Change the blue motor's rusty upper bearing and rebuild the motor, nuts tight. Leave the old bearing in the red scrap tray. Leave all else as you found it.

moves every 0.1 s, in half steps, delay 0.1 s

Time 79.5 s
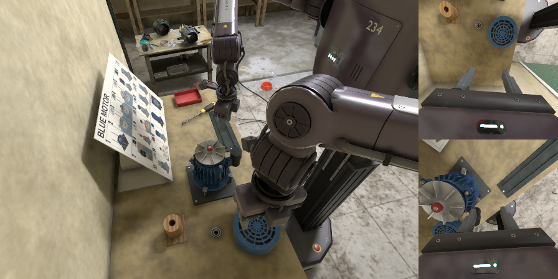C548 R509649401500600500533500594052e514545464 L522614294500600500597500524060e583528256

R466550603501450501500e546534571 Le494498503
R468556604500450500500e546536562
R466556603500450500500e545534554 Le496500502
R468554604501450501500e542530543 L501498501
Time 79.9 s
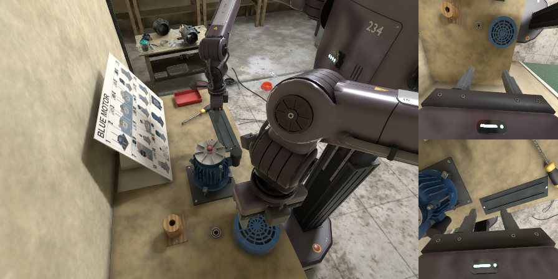C548 R502658421500600500500500600052e525551480 L522613294500600500597500524060e583527256

R468554604500450503500e538528533
R469554603499450501500e530520526
R469554600500452500500e516514512
R470548590501456501500e507518504
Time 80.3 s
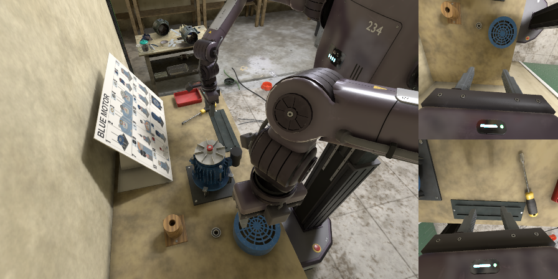C548 R494671444500600500464500593052e534556489 L522613294500600500597500524060e583527256

R475538573501462501500e504516501
R484526551500474503500e499514499
R491514530499484501500e496508496
R498504514e496504496
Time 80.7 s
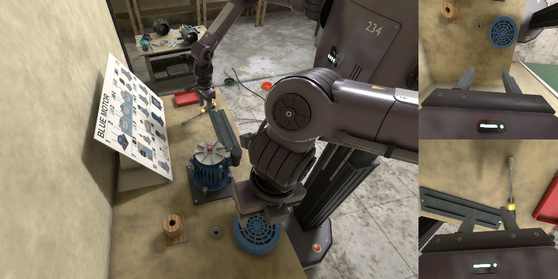C548 R488681462500600500439500579052e535559490 L521613294500600500597500524060e583527256

R501500501501498501500e496502496
hold
hold
B500499500
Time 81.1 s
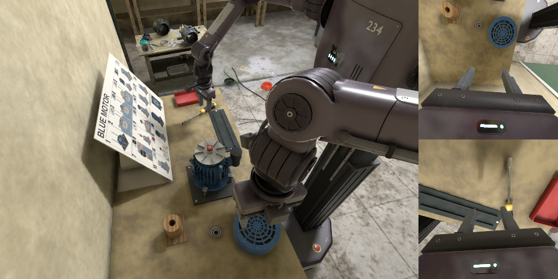C548 R488681462500600500437500578052e536560490 L522613294500600500597500524060e583526256

B499491500
B498478500
B497466500
B496461499
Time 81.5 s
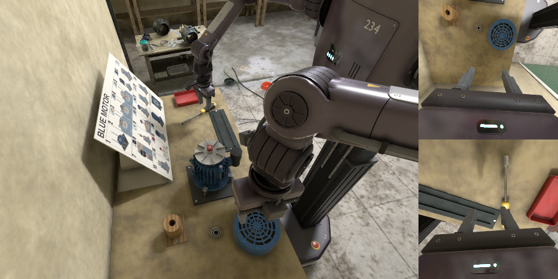C548 R487680467499600501437499578052e535560494 L521613298500600501597500524060e582526260

B496464499
B498475499
hold
hold
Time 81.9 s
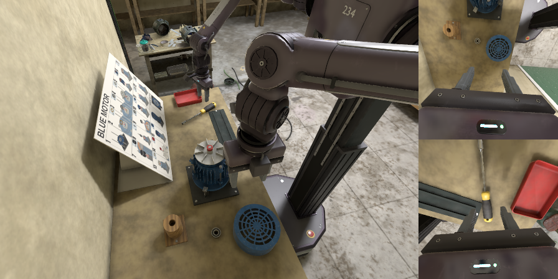C548 R485682485500600499438500578052e533560509 L518612317500600499597500523060e580526275

hold
hold
hold
hold
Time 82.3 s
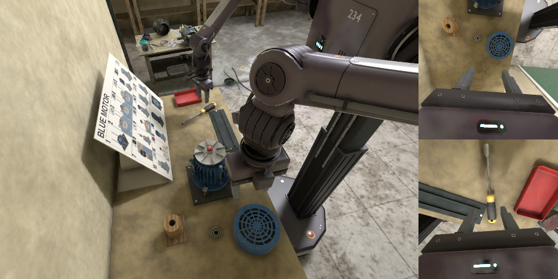C548 R485680479499600501437499578052e533560509 L519613311500600501597500524060e581527275

hold
hold
hold
hold
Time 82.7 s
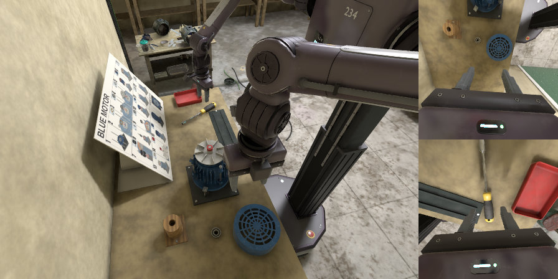C548 R485681482500600500437500578052e533560509 L518612314500600500597500524060e580526275

R503508497 L504500496
R503526500
R503550500
R503568497
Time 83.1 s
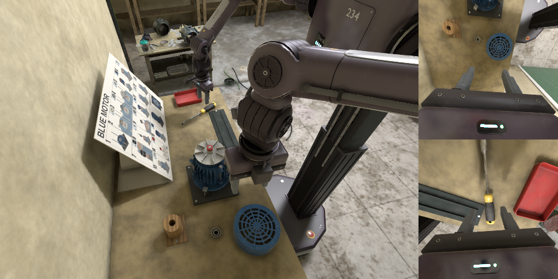C548 R485685481499600500437500578052e532561508 L519613313500600500597500524060e580526275

R501572496500498500500
R501566496
R503550497
R504534498
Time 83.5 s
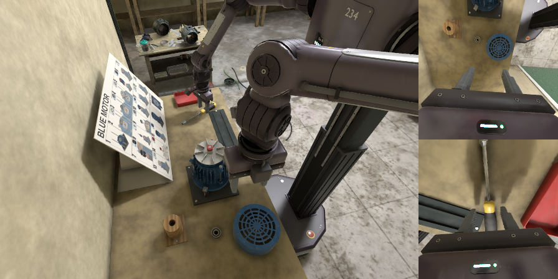C548 R485701481500600500437500577052e526569501 L518613313500600500597500524060e580526275

R503522500
R501514501
R501512501
R501512501501500501460 L499500501
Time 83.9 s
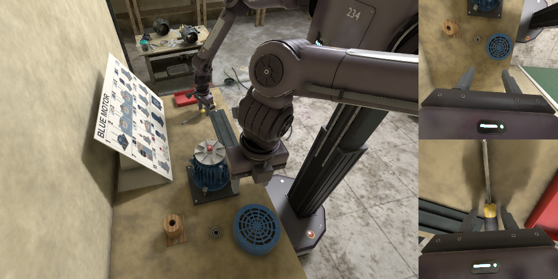C548 R485704481500600500437501577052e525573498 L519613313500600500597500524060e580526275

R501512501501500501460
R501512501503500503460
hold
R501512501502500504500
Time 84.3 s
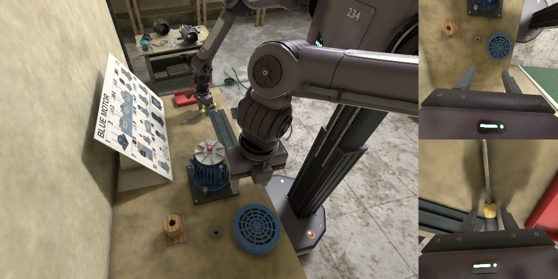C548 R485704481501600499437501577052e525573498 L519613313500600500597500524060e579526275

hold
hold
R499510504504500504460
R500512506503500503468
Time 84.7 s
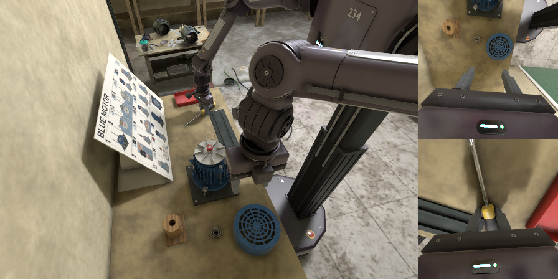C548 R486704480501600499437501577032e525573498 L519613313500600500597500524060e579526275

hold
hold
hold
hold
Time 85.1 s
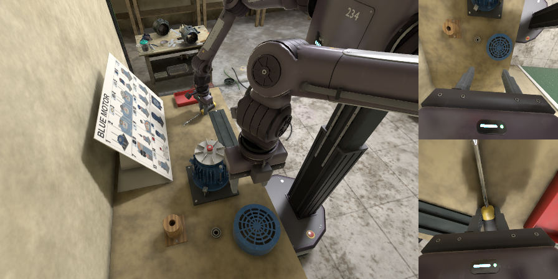C548 R485705481500600500436500577026e525573498 L518613313500600500597500524060e580526275

hold
hold
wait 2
R506492500
R508478497499504499500
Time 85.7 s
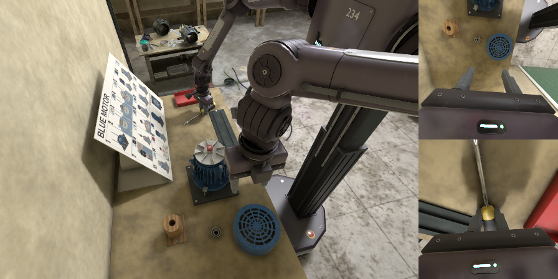C548 R485705481499600500436499577026e525573498 L518613313500600500597500524060e580526275

R507454481496510499500
R510436466493520499500
R515428434487536496500
R524430407483548492500e509478514
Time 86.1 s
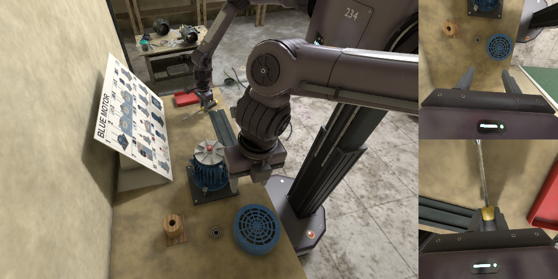C548 R486696477500600497443502582025e528568503 L518613314500600500597500524060e580526275

R525432395481554488500e500480506
R524432393480556486500e503490506
R524432393480556484500e506496505
R525432395480554481500e500496500
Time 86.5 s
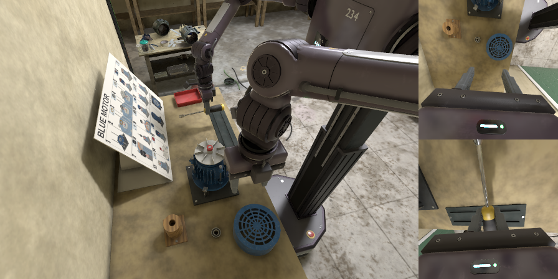C548 R491681455504598483480517596025e530564506 L518613313500600500597500524060e580527275

R527432396481554479500e491494495
R525430395482554478500
R525432395482554475500
R525432395482552472500
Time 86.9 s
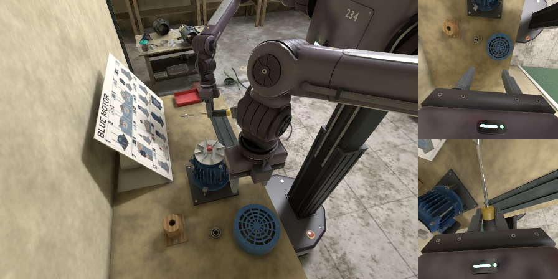C548 R496667432508594467523530592025e530563506 L518613314500600500597500524060e580527275

R525432395484550471500
R525430395485550469500
R527430396485550466500
R527430396485548464500
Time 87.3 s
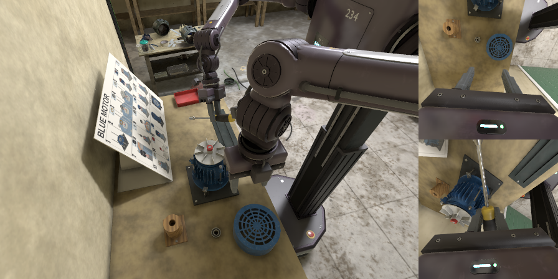C548 R502650406513586450567529568025e527564503 L518613313500600500597500524060e580527275

R525430397486546462500e472504468
R524432399486544462500
R520438412488538466500
R518450429492530471500
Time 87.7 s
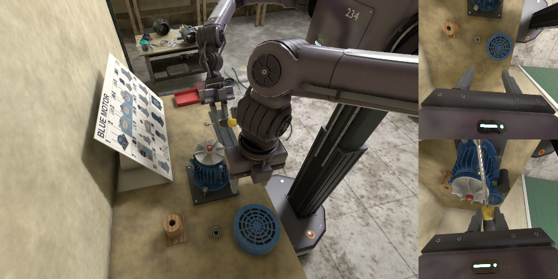C548 R507635384516576437592512538025e522566497 L518613313500600500597500524060e580526275

R513464452494520478500
R511478471495512487500 L503498503
R505488489497506494500 L502498513504498501500
L499496527511498503500
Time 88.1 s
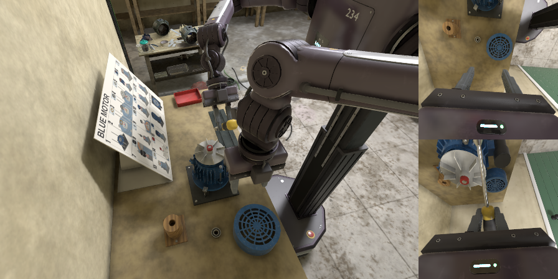C548 R509629374518571432597500525025e519568493 L518613313500600501597500524060e580526275

L496498548520496505500
L493498571530492506500
L490496595540490507500
L488492612548488510500e508532488
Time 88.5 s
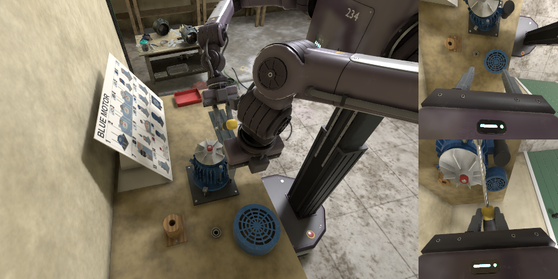C548 R509628374518571432597499524025e519568493 L517612326496598518596499528060e581530274

L486490619553486508500e508534488
L486490616554488507500e504538490
L487490601547490506500
L491490582537492505500
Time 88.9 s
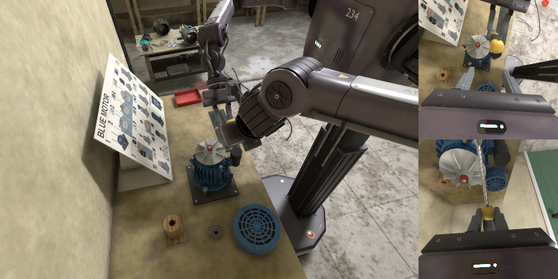C548 R509628374518571432597499524025e519568493 L514611348488587549593493535060e583537271

L494494555527494503500
L498496534517496502500
L500496517
hold
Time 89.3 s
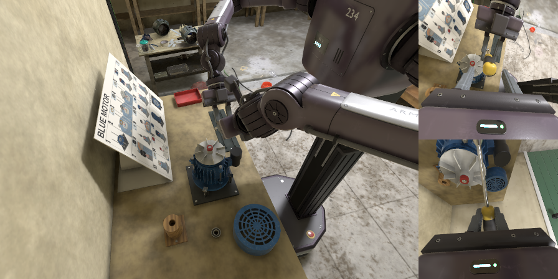C548 R509629374518571432597499524025e519568492 L512610361484575565592487537060e583542270

L503498503501500501500
hold
L503500500
hold
hold
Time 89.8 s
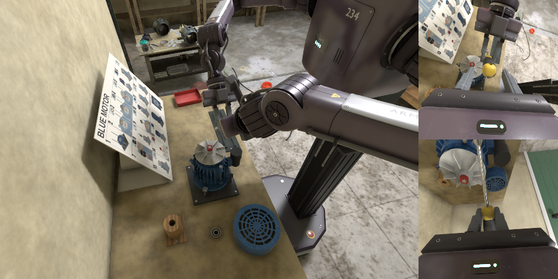C548 R509628374518571432597499524025e519568492 L512610361484574566592488537060e583542270

R502500504
hold
hold
hold
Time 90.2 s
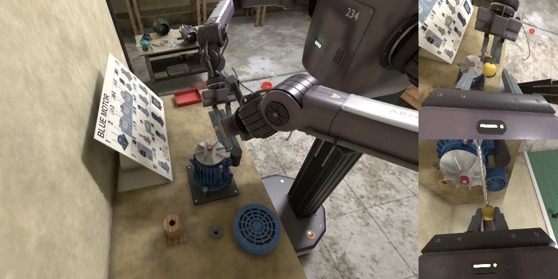C548 R509629374518571432597499524025e519568493 L512610361484574566592488537060e583542270

L500506508
L498514517
L495526528
L493536537501498499500
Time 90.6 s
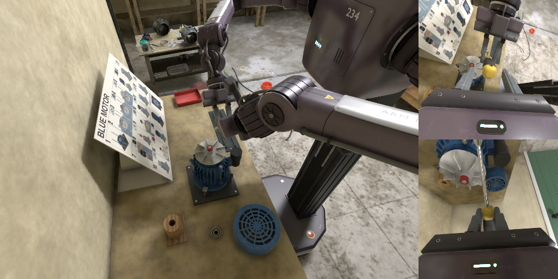C548 R509629374518571432597499524025e519568493 L511611363484574566592487537060e581543271

L491542541e451508523
L493542540
L497530530
L499518518
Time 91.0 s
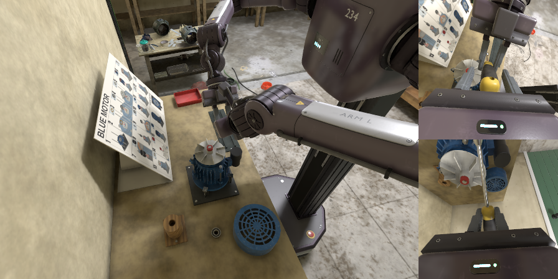C548 R508629374518571432597499524025e519568493 L509621372484573566592486537060e572545274

L500508508
L503502503
hold
R501498501 L503498500500500500460
L503498500500500500460
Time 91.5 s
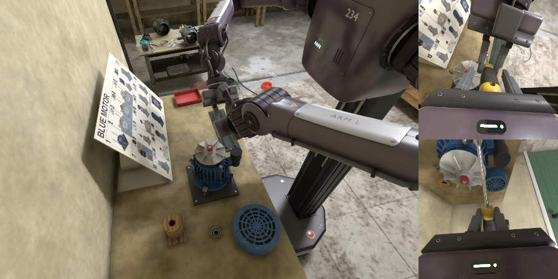C548 R509629374518571432597499524025e519568493 L509623374484573566592486538060e569546275

L503498500500500500460
hold
hold
L501500501499500501460
L501500501499500501466
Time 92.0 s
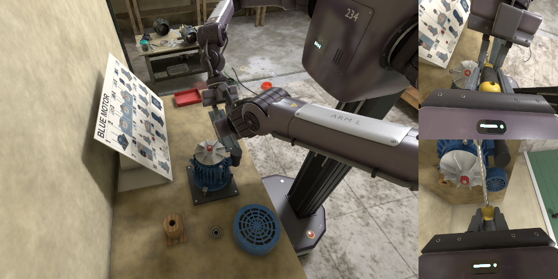C548 R508629374518571432597499524025e519568493 L509623374484573566592486538034e569546275

hold
hold
L503498500500500500500
hold
hold
L501500501
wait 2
R503498500500500500530
